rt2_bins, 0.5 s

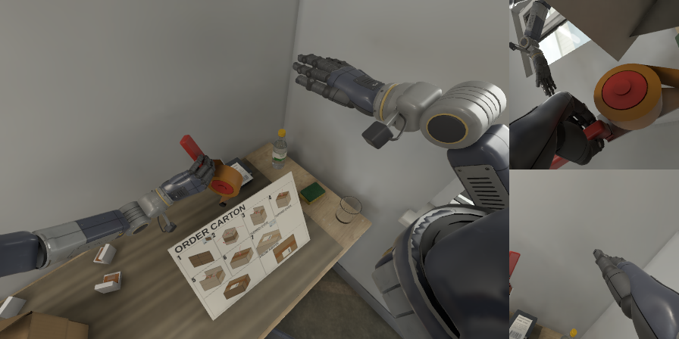R 441 -289 553, 55 15 -82, 80 21 57, 28, tips 56 104 74, 26 140 101, 4 153 102, -18 145 98, -40 123 85. L 576 -41 324, 81 -59 -5, 54 77 -34, 15, tips 13 -32 124, 17 -62 124, 3 -62 124, -13 -62 121, -28 -60 109. Base. Head -20 50. Camera 107 -27 838, 60 -22 -77, -34 -94 0

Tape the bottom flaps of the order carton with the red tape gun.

0 128 128 128 128 128 128 182 128 128 128 128 128 128 128 128 128 128 128 128 128 128 128 121 126 221 122 133 127 254 128 128 128 128 128 128 128 128 128 128 128 128 128 128 128 128 128 128 128 128
